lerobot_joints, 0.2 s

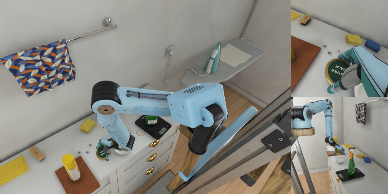R joints -57 71 -8 126 19 -56 48, 528 283 80, 5 34 -94, 100 -2 4, 83, tips 15 -2 126, 21 97 127, 4 96 125, -13 94 122, -27 91 108. Torso joints 873. Camera -37 527 1137, 51 -50 -70, -65 -76 6
{"j1.pos": -57.2, "j2.pos": 71.0, "j3.pos": -7.8, "j4.pos": 125.9, "j5.pos": 19.3, "j6.pos": -55.7, "j7.pos": 48.1, "grip.pos": 87, "thumb_x.pos": 14.9, "thumb_y.pos": -1.9, "thumb_z.pos": 125.6, "index_x.pos": 20.9, "index_y.pos": 97.0, "index_z.pos": 126.9, "middle_x.pos": 3.7, "middle_y.pos": 95.7, "middle_z.pos": 125.3, "ring_x.pos": -12.8, "ring_y.pos": 93.8, "ring_z.pos": 121.7, "little_x.pos": -27.1, "little_y.pos": 91.1, "little_z.pos": 108.4, "t1.pos": 872.8}

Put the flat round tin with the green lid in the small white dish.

{"j1.pos": -57.2, "j2.pos": 69.0, "j3.pos": -7.8, "j4.pos": 128.1, "j5.pos": 21.0, "j6.pos": -55.4, "j7.pos": 48.5, "grip.pos": 71, "thumb_x.pos": 14.4, "thumb_y.pos": 5.0, "thumb_z.pos": 126.7, "index_x.pos": 20.9, "index_y.pos": 95.7, "index_z.pos": 127.2, "middle_x.pos": 4.0, "middle_y.pos": 88.8, "middle_z.pos": 125.2, "ring_x.pos": -12.8, "ring_y.pos": 93.6, "ring_z.pos": 121.7, "little_x.pos": -27.5, "little_y.pos": 95.2, "little_z.pos": 106.8, "t1.pos": 872.8}
